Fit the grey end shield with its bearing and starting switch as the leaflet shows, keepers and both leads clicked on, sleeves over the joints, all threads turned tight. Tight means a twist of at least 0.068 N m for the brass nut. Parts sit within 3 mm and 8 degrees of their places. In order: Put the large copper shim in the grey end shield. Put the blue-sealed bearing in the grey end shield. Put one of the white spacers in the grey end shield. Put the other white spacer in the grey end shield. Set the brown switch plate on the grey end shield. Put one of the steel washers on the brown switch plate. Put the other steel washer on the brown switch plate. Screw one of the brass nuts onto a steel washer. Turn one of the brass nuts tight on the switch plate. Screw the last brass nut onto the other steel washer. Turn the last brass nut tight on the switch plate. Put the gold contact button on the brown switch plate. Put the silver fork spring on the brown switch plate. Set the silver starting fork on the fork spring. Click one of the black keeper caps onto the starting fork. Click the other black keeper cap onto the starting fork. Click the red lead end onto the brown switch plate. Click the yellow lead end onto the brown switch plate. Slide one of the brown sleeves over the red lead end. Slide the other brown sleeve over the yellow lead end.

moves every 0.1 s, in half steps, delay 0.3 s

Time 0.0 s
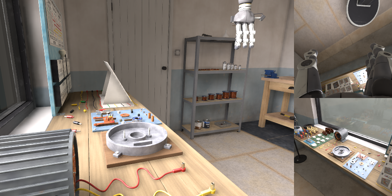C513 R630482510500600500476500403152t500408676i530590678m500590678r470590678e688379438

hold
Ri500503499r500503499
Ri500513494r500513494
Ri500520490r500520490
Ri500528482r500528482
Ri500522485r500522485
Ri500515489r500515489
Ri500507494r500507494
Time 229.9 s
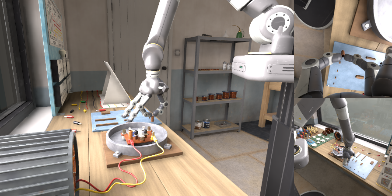C513 R507564446500600500412500452004t500485659i530624657m500512661r470625657e546404444

Rt500504498i500493506m500495497r500493506
Ri500492506m500495498r500492506
R500498500i500492506r500492506
R500492500i500492506r500492506
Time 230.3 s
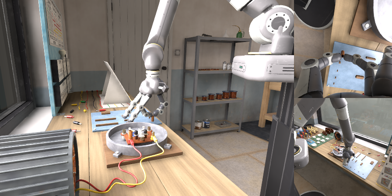C513 R507564446500600500412500452005t500484658i530619662m500512660r470619662e546404444

R500476500i500492505r500492505
R501462494
R501448473t500503498i500496503r500496502
R498442446i500495503r500495503
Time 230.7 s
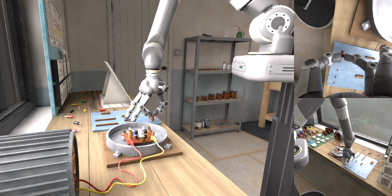C513 R506560446500600500412500452005t500484658i530608670m500512660r470608670e547402444

R495456414r500494503
R497474391i500499500
R498484381i500499500
R496486380i500498501
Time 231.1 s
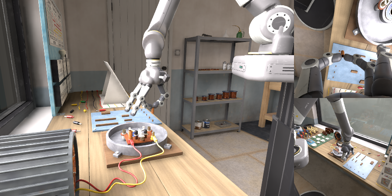C513 R506550431500600500412500452004t500484658i530603673m500512660r470602673e554395436

R498486381
R497486384
R496488387
R498492396
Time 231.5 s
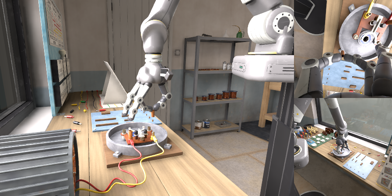C513 R506547405500600500412500452004t500484658i530601673m500512660r470600673e555394421

R499496419
R498500443
R498506472
R499508491
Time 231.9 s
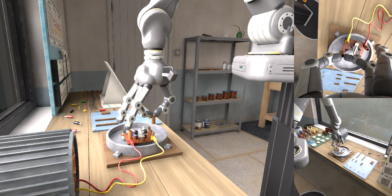C513 R505545385500600500412500452004t500484658i530601674m500512660r470600673e556395410

R500506500
hold
hold
hold
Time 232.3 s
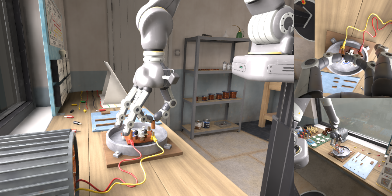C513 R505547382500600500412500452004t500484658i530601674m500512660r470600673e555396408

hold
R500506500
R500512500
R500514500498500501500
R500512500498500504500
R501512502
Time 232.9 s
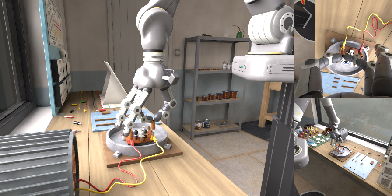C513 R505548382500600500412500452004t500484658i530601674m500512660r470600673e554397408

R501512502499500503500
R500512500
R500512500
hold
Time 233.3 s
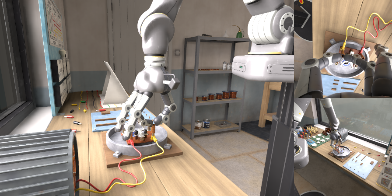C513 R505550382498600499412498452004t500484658i530601674m500512660r470600673e553398407

hold
hold
R500500500t500502499i500499500m500496498
Rt500501499i500499500m500498499
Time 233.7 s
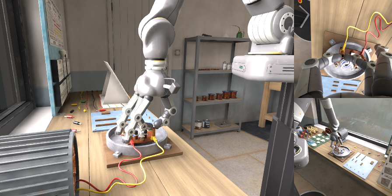C513 R505552382498600499412498452004t500484658i530601674m500512660r470600673e552399407

Rt500499500i500501500m500501500
Rt500498500i500501500m500502500
Rt500496500m500504500
Rt500491500i500508495m500510500r500509495
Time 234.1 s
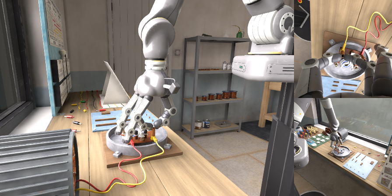C513 R505553382498600499412497452005t500484658i530600674m500512660r470600673e552399407

Rt500484501i500514491m500517500r500515491
Rt500484501i500518487m500517500r500518488
Ri500515489r500514490
Ri500510492r500510492
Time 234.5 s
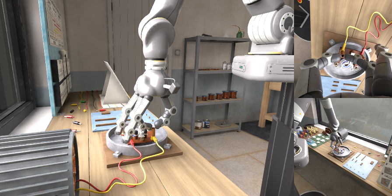C513 R505552382498600499412497452016t500479658i530605672m500518660r470604671e552399407

Ri500506495r500506495
Rt500499500i500503497r500504497
R500498500t500500499
R500486500r500501499
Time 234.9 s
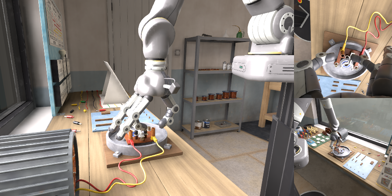C513 R505552382498600499412497452044t500465659i530622659m500533661r470622659e552399407

R500472500
R501452502i500501500
R503434501
R500418500
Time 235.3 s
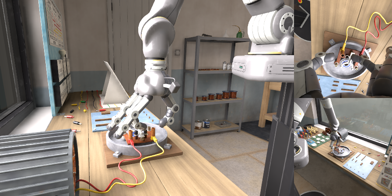C513 R505550382498600499412497452044t500465658i530624657m500533661r470624657e554397408

R500412500
R500426500
R500448500
R500474500
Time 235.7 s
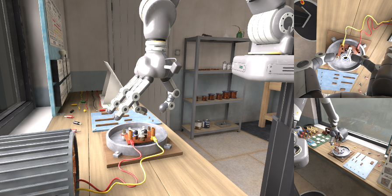C513 R505535382497600499412497452044t500465658i530625657m500533661r470624657e565389412

R500492500
hold
hold
hold
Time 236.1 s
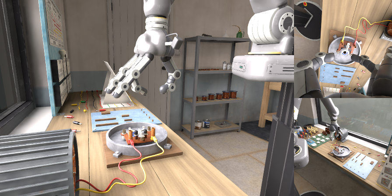C513 R505525382497600499412497452044t500465658i530625657m500533661r470625657e569386414

hold
hold
hold
hold
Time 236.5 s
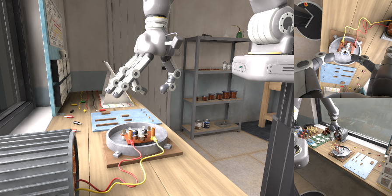C513 R505525382498600499412497452044t500465658i530625657m500533661r470625657e569386413

hold
hold
hold
hold
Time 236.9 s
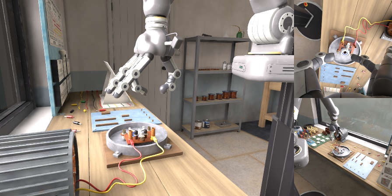C513 R505525382498600499412497452044t500465658i530625657m500533661r470625657e569386413

done
